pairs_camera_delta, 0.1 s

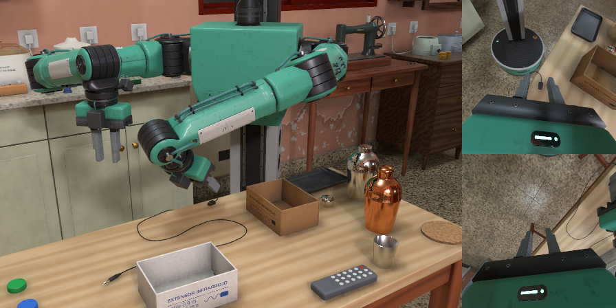R -276 4 1069, 0 94 35, 97 8 -21, 28. L -56 71 1110, 41 45 79, 82 20 -54, 36. Camera 1308, 0 -94 -35

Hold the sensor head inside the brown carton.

R: position x=+0 y=+0 z=+0 | L: position x=-2 y=+6 z=+3 rotation rx=-0.2 ry=-0.1 rz=+0.1
